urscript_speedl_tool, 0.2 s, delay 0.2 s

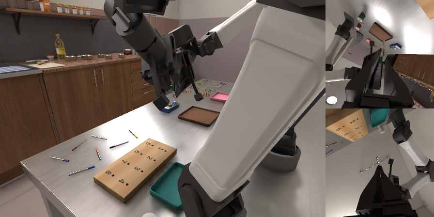R 37 149 467, -35 25 -90, 87 -29 -41, 4. L 24 123 449, 42 59 69, -91 32 27, 30. Camera 310, 0 38 92, 100 0 0

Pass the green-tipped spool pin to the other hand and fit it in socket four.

speedl(in_tool([-0.001, 0.006, 0.000, -0.03, 0.00, 0.00]), a=5) # right
rq_move(255) # right
speedl(in_tool([0.000, 0.007, 0.000, -0.03, 0.00, 0.02]), a=5) # left
rq_move(255) # left
